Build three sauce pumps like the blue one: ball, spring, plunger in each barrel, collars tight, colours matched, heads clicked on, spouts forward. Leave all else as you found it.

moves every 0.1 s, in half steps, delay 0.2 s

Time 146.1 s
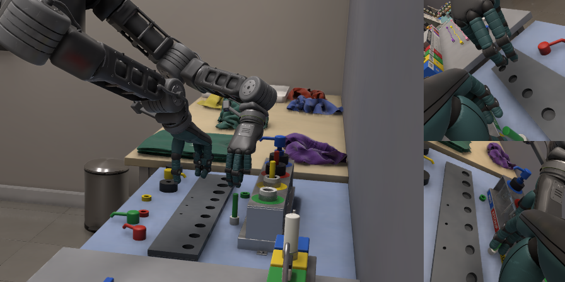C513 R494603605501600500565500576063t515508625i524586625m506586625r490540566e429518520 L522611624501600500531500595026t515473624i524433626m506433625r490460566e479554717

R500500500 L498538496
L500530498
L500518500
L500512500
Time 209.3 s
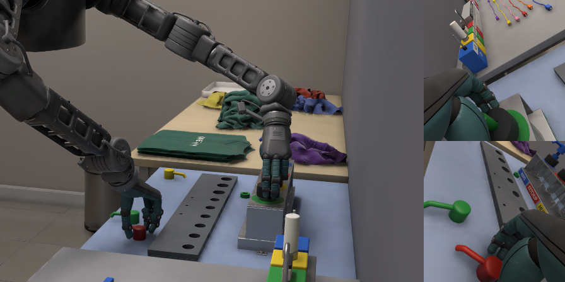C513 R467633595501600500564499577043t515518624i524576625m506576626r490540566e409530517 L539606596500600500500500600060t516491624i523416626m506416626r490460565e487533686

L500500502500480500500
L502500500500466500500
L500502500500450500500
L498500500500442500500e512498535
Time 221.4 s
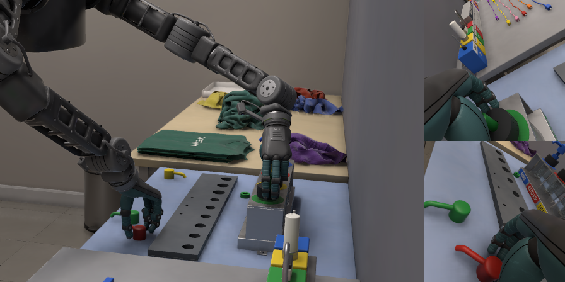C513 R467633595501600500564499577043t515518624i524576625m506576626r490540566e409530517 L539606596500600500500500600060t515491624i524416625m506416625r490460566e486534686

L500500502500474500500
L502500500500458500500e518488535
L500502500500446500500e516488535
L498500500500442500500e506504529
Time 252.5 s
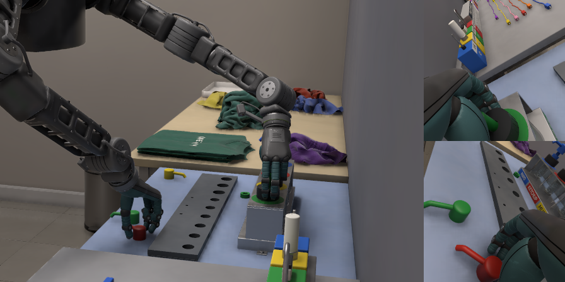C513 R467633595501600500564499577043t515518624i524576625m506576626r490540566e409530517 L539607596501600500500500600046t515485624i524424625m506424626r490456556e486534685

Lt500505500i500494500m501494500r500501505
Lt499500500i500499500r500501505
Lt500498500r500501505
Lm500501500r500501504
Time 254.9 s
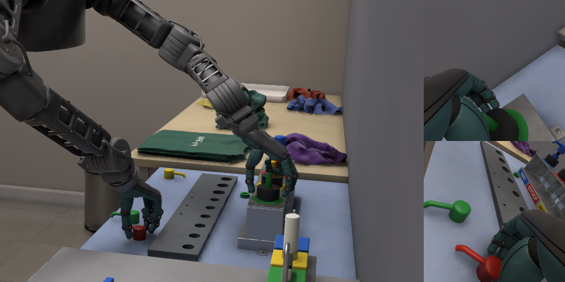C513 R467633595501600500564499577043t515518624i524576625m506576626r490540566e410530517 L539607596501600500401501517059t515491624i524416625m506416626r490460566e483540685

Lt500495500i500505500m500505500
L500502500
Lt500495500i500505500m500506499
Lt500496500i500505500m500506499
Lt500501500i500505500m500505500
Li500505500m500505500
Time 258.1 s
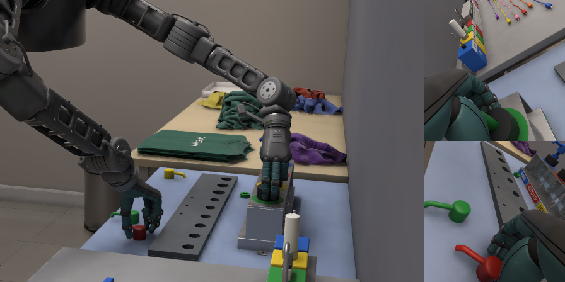C513 R467633595501600500564499577043t515518624i524576625m506576626r490540566e409530517 L539607596500600500500500600049t515487624i525422626m507423625r490457556e486534685

Lt500501500i499498500r500501505
Lm500501500r500501505
Lt500498500r500501505
Lr500501504
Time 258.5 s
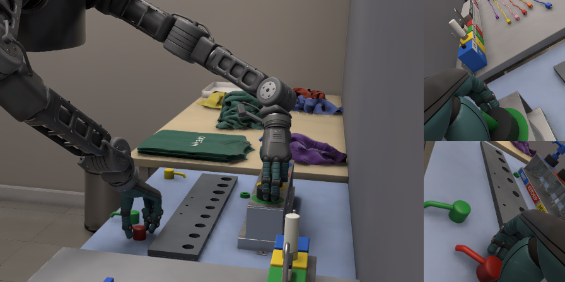C513 R467633595501600500564499577043t515518624i524576625m506576626r490540566e409530517 L539607596500600500500500600061t515492624i523416626m507416625r490458561e486534685

hold
L500500500500496500500
L498500500500486500500
L500500502500476500500
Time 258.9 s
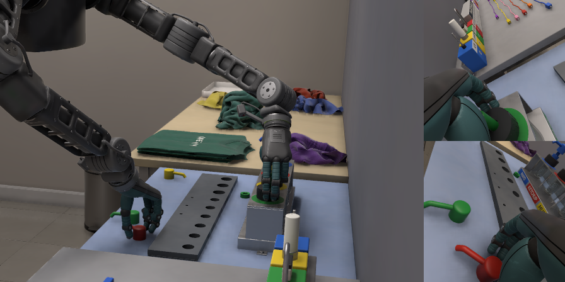C513 R467633595501600500564499577043t515518624i524576625m506576626r490540566e409530517 L539607596500600500499500600059t515490624i523416626m507416625r490460566e486534685

L502500502500460500500e519490539
L500500500500448500500e517488539
L498500500498442500500e508504533
L498500498498440500500e496522522
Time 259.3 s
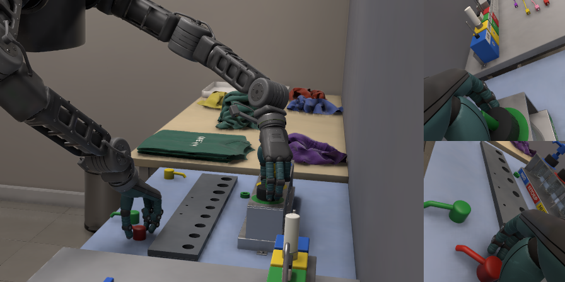C513 R467633595501600500564499577043t515518624i524576625m506576626r490540566e409530517 L539607596501600501472499596059t515490624i523416626m507416625r490460566e489533693

L500500498500436500500
L502500500500428500500
L502496500500422500500
L500500500500420500500
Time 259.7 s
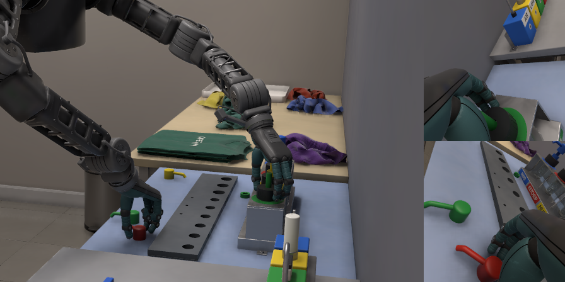C513 R467633595501600500564499577043t515518624i524576625m506576626r490540566e409530517 L539607596500600501436500577059t515490624i523416626m507416625r490460566e489536695

L500500498500422498500
L500500500500438498500
L500500500500456500500
L502502502500478500500
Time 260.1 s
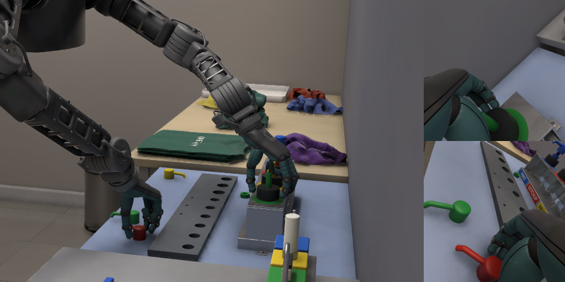C513 R467633595501600500564499577043t515518624i524576625m506576626r490540566e409530517 L539607596501600500405501531059t515490624i523416626m507416625r490460566e485539689

L500500500
hold
L500500500500500500500
Lt500495500i500505500m500505500
hold
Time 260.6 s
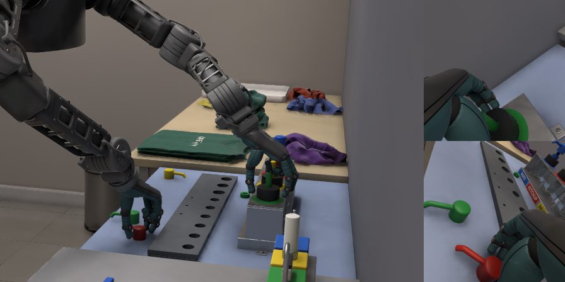C513 R467633595501600500564499577043t515518624i524576625m506576626r490540566e409530517 L539607596501600500402501518059t515490624i523416626m507416625r490460566e483539685

Li500505500m500505500
Lt499496500i500505500m500505500
Li500505500m500505500
Lt500501500i500505500m500505500
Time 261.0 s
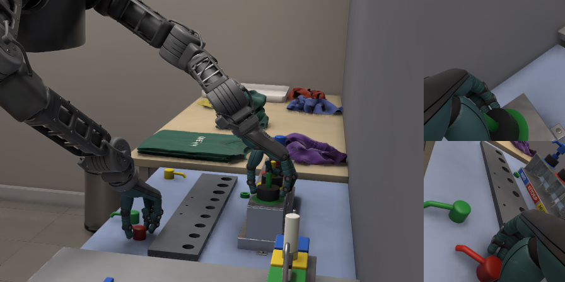C513 R467633595501600500564499577043t515518624i524576625m506576626r490540566e409530517 L539607596501600500402501518048t515486625i523423626m507423625r490460566e483539685

Lt501490499i500505499m500504499
Lt502472494i499512497m499511496r500500497
Lt504457486i498519495m499518493
Lt504456484i498522494m499520492r500500497
Lt504455483i498524493m500522492r500500497
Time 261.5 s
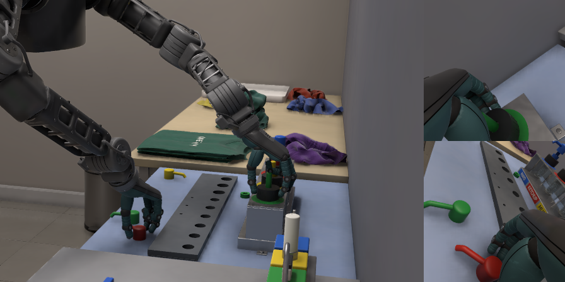C513 R467633595501600500564499577043t515518624i524576625m506576626r490540566e409530517 L539607596501600500402501518043t515484624i524425625m506425625r490460564e483539685

hold
Lr500500497
Lr500499497
hold
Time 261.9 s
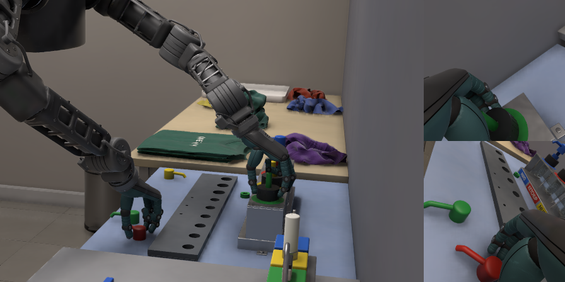C513 R467633595501600500564499577043t515518624i524576625m506576626r490540566e409530517 L539607596501600500402501517042t515483624i525426625m507426625r490460561e483539685

L500500498500504500500r500499498
L500500498500510500500
L500500500500520500500t505456483r500499498
L500500500500532500500
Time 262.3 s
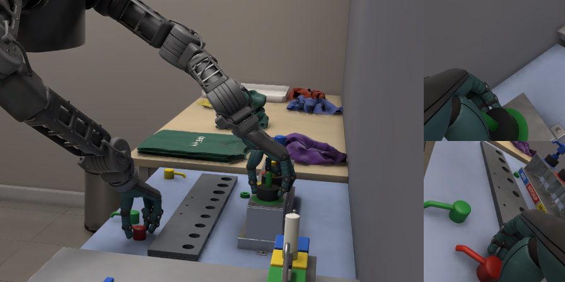C513 R467633595501600500564499577043t515518624i524576625m506576626r490540566e409530517 L539607596500600500402500518042t515483624i525426625m507426625r490458558e483539685

L500500500500550500500
L500500500500564500500
L500500500500572500500e518486535
L500502500500574500500
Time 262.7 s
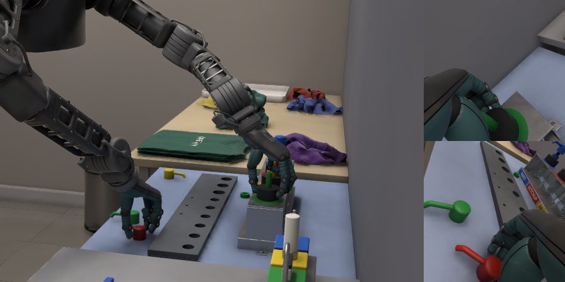C513 R467633595501600500564499577043t515518624i524576625m506576626r490540566e409530517 L539607596500600500409500541042t515482624i525426625m507425625r490457556e485539690

L498502500500572500500e513480513
L498502500500568500500e514472497
L500502500500564500500e507476484
L500500500500560500500t506456483i496524493r500499500
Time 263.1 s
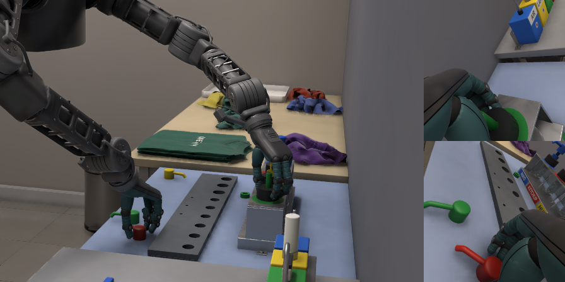C513 R467633595501600500564499577043t515518624i524576625m506576626r490540566e409530517 L539607596501600501447500585042t515482624i525426625m507425625r490457556e489534695

L500500500500556500500
L500500500500550502500
L498500500500538500500
L498500500500520500500
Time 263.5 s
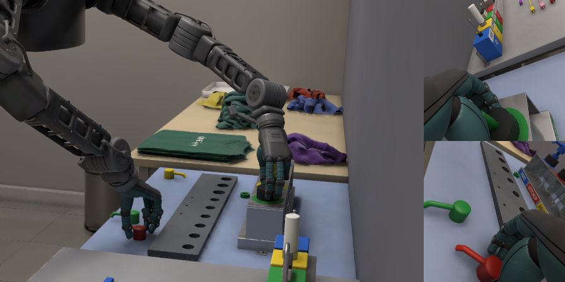C513 R467633595501600500564499577043t515518624i524576625m506576626r490540566e409530517 L539607596501600500482500598042t517482624i525426625m507426625r490457556e488534691

hold
L498500500500502500500
hold
hold
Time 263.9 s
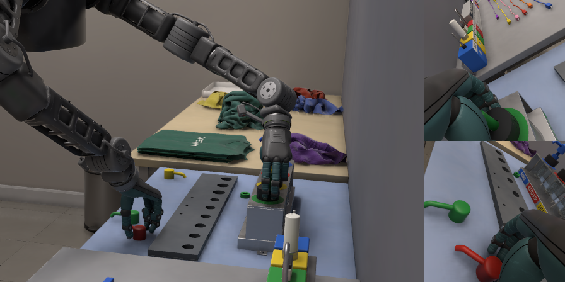C513 R467633595501600500564499577043t515518624i524576625m506576626r490540566e410530517 L539607596500600500500500600042t517483624i525426625m507426625r490457556e486534685

Lt501469492i497516497m499515496
Lt500493499i499504499m500504499
Lt500501500i500499500m500499500
Lt501503500i501497500m501497500
Lt500507500i501494500m501494500r500501501
Lt499509499i500489500m500489500r500502505
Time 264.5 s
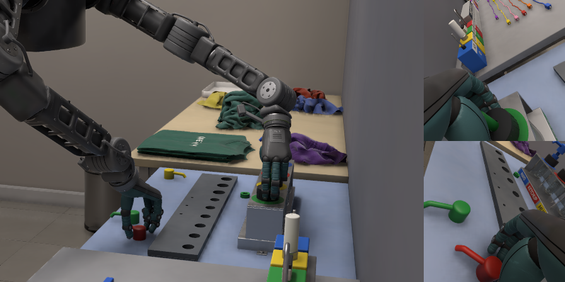C513 R467633595501600500564499577043t515518624i524576625m506576626r490540566e410530517 L539607596500600500500500600045t517485625i524424625m506425625r490457556e486534685

Lt499505500i499494500m500492500r500503506
Lt499501500i499499500m500498500r500502506
Lt499498500r500501505
hold
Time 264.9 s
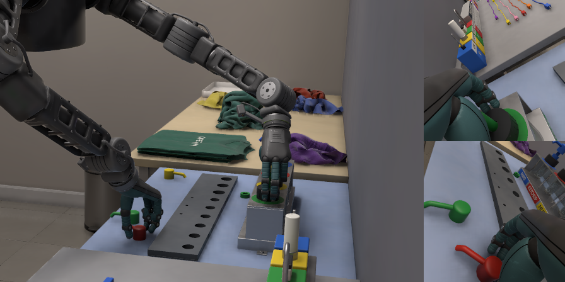C513 R467633595501600500564499577043t515518624i524576625m506576626r490540566e409530517 L539607596500600500500500600063t516493624i524415625m507414625r490459561e486534685

Lr500500502
L500500500500498500500
L500500500500494500500
L500500500500486500500
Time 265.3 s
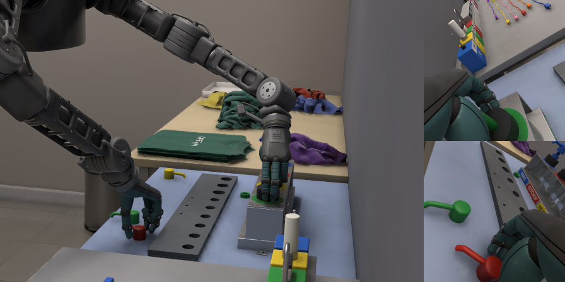C513 R467633595501600500564499577043t515518624i524576625m506576626r490540566e409530517 L539607596500600500500500600060t515491624i524416625m507416625r490460565e486534685

L500500500500474500500
L500500502500458500500
L500500502500444500500e515498541
L500500500500438500500e508502531
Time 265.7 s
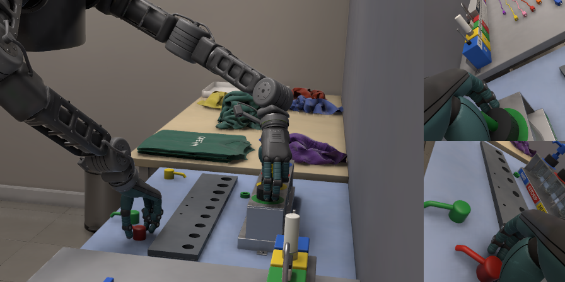C513 R467633595501600500564499577043t515518624i524576625m506576626r490540566e409530517 L539607596500600500489500599060t515491624i524416625m507416625r490460566e487534689

L500500498498438500500
L500500498498436500500
L502500500500430500500
L500500500500426500500
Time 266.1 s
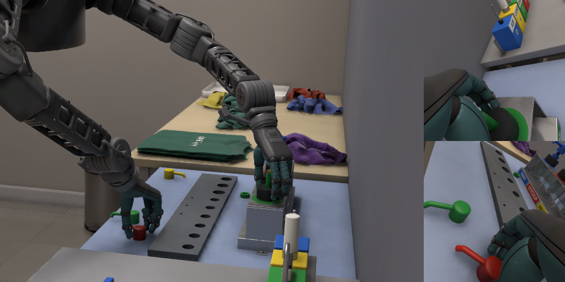C513 R467633595501600500564499577043t515518624i524576625m506576626r490540566e409530517 L539607596501600500449500586060t515491624i524416625m507416625r490460566e489534695

L500500498500422500500
L500500498500424500500e481504453
L500498500500438500500
L500498500500458498500
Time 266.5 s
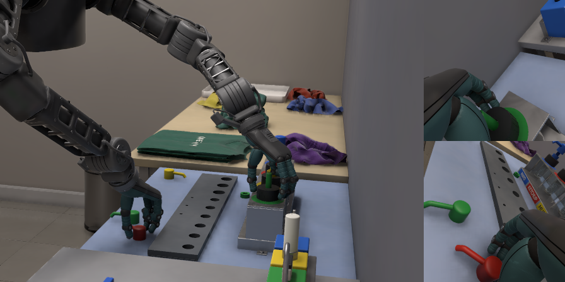C513 R467633595501600500564499577043t515518624i524576625m506576626r490540566e409530517 L539607596500600500409500542060t515491624i524416625m507416625r490460566e486537689

L500500500500480500500
L500502500500494500500
hold
hold
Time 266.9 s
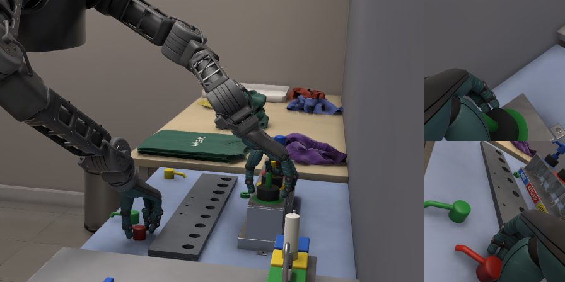C513 R467633595501600500564499577043t515518624i524576625m506576626r490540566e409530517 L539607596501600500402501517060t515491624i524416625m507416625r490460566e484537684

Lt500495500i500505500m499505500
hold
Lt500495500i500505500m500505500
Lt500496500i500505500m500505500
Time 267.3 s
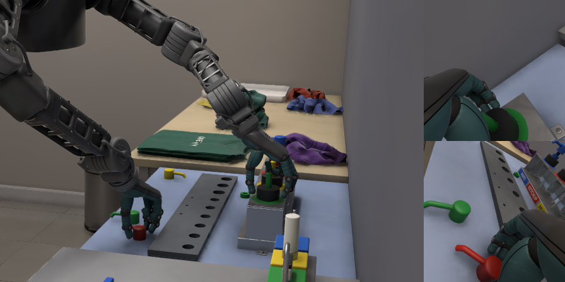C513 R467633595501600500564499577043t515518624i524576625m506576626r490540566e409530517 L539607596501600500402501517052t515487624i524420625m506420625r490460566e484537684

Lt500501500i500505500m500505500
Li500505500m500505500
Lt500497500i500502500m500501500
Lt501478497i499509498m500509497r500500499
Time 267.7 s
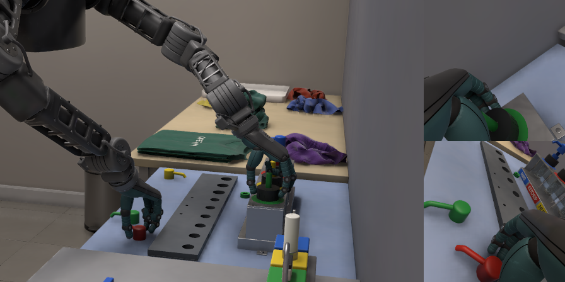C513 R467633595501600500564499577043t515518624i524576625m506576626r490540566e409530517 L539607596501600500402501517048t515487624i524424626m506424626r490460566e484537684

Lt503462490i498517496m499517494r500500497
Lt504456485i497523494m499521492
Lr500500497
Lt505456484i497525493m500523491r500500497
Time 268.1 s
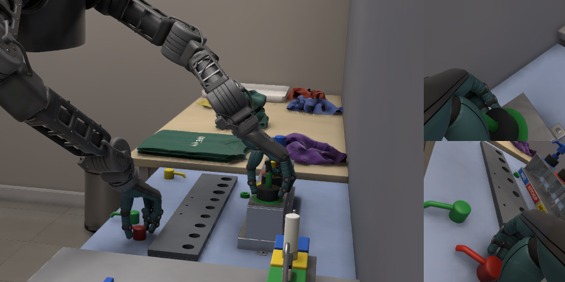C513 R467633595501600500564499577043t515518624i524576625m506576626r490540566e409530517 L539607596501600500402501517043t515484624i524426625m506426625r490460564e484537684

hold
Lr500499497
hold
L500500500500504500500r500499497
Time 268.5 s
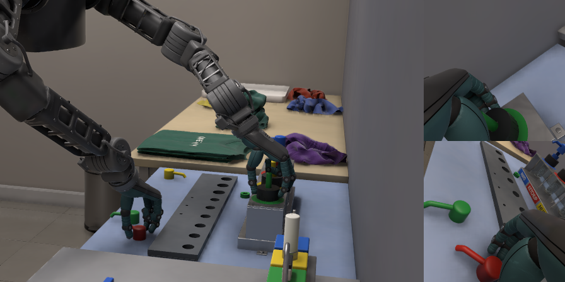C513 R467633595501600500564499577043t515518624i524576625m506576626r490540566e409530517 L539607596501600500402501518042t515483624i523426625m506426625r490460560e484537684

L500500500500512500500
L500500500500522500500
L500500500500534500500r500499499
L500500500500550500500
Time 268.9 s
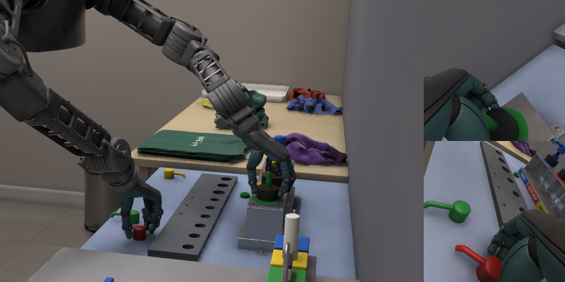C513 R467633595501600500564499577043t515518624i524576625m506576626r490540566e409530517 L539607596500600500403500523042t516483624i523426625m506426625r490459557e485537685

L500500500500564500500e519490539
L498500500500572500500
L498500500500574500500
L498502500500568500500e509484509
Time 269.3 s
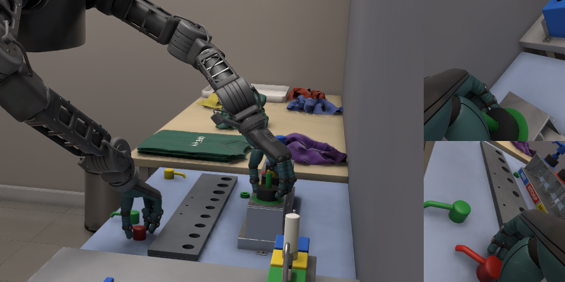C513 R467633595501600500564499577043t515518624i524576625m506576626r490540566e409530517 L539607596500600501423500564042t516483624i523425625m506426625r490458556e489535694

L498502500500564500500
L500500500500560500500t502456484i498525493r500499499
L498500500500560500500
L500500500500558500500e488502467
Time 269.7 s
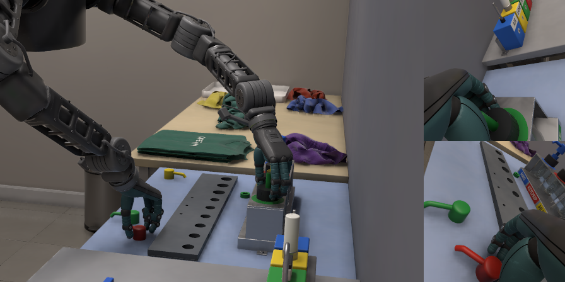C513 R467633595501600500564499577043t515518624i524576625m506576626r490540566e409530517 L539607596501600501457500590042t516483624i523426625m506426625r490458556e490533695

L500500500500550500500
L500500500500538500500
L500500500500522500500
hold
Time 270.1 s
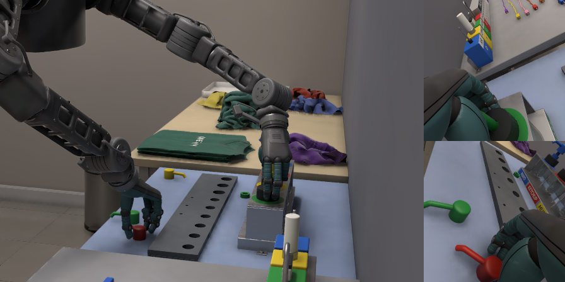C513 R467633595501600500564499577043t515518624i524576625m506576626r490540566e409530517 L539608596500600500494500600042t515483624i523426625m506426625r490457555e487534688

hold
Lt503457484i498524493m500521492
Lt501478496i499512498m500511497
Lt500501500i499500500m499500500
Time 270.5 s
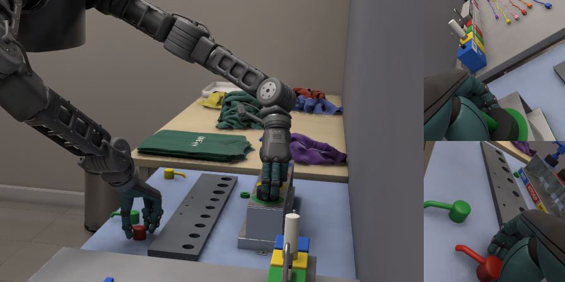C513 R467633595501600500564499577043t515518624i524576625m506576626r490540566e409530517 L539608596500600500500500600042t515483624i524426625m506426625r490457555e486534685

Lt500502500i499498500m499498500
L500500502t500503500i500496500m500496500
Lt500509499i500489500m501489500r500501503
Lt500507500r500503506
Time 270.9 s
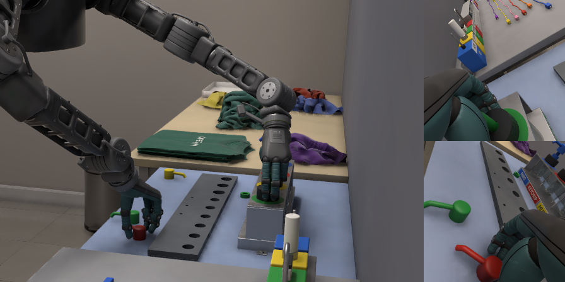C513 R467633595501600500564499577043t515518624i524576625m506576626r490540566e409530517 L539607596500600500500500600049t515487625i523423626m505423625r490457555e486534685

Lt500503500i500496500m500496500r500503507
Lt500498500i500501500r500501506
Lr500500504
Lr500500503
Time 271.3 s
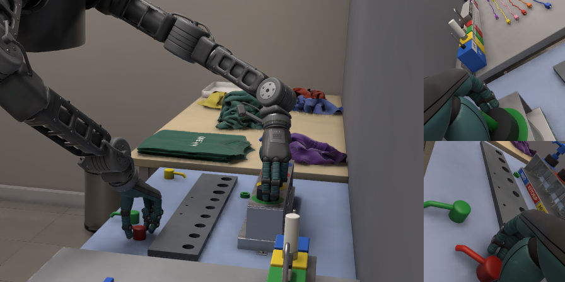C513 R467633595501600500564499577043t515518624i524576625m506576626r490540566e409530517 L539607596500600500500500600063t515493624i523415626m506415625r490460562e486534685

hold
L500500500500498500500
L500500500500490500500
L500500500500482500500
L502500500500468500500
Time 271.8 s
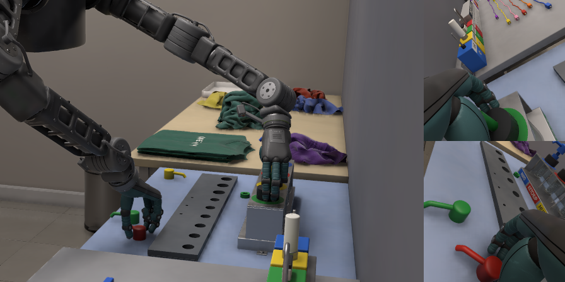C513 R467633595501600500564499577043t515518624i524576625m506576626r490540566e409530517 L539607596500600500499500600060t515491624i523416626m506416625r490460566e486534685

L500500500500454500500
L498500500500444500500e509504539
L498500500498438500500e498520528
L500500498498436500500e487534515
